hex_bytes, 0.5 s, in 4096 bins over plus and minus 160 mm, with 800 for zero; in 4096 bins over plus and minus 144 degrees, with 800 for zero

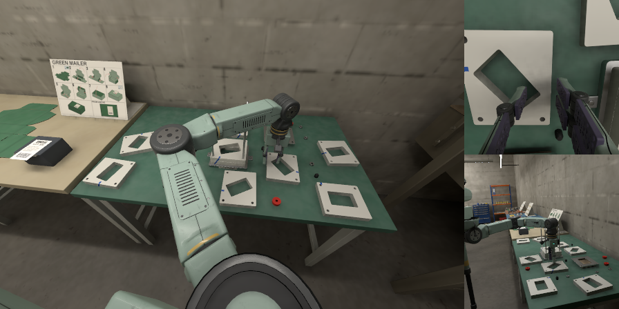R 168 521 487, -1 100 1, -99 -1 17, 42. Base. Camera 570, 0 71 70, 100 0 0

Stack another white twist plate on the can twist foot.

7FF7FE814800800800A71800800800
